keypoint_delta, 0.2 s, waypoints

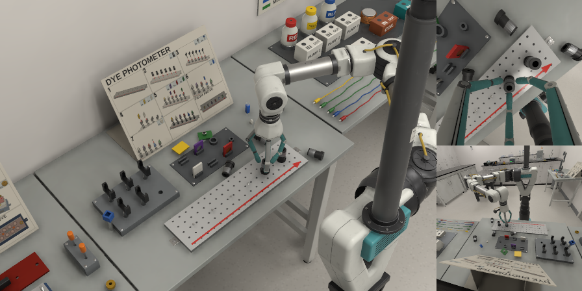R 144 1350 1131, 1 100 -1, 85 -1 -53, 34, tips 0 -24 199, 20 12 200, -21 12 200. Base. Camera 1406, 0 75 67, 100 0 0

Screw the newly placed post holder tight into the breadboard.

R500500500497500466504501535t500500500i500500500m500500500
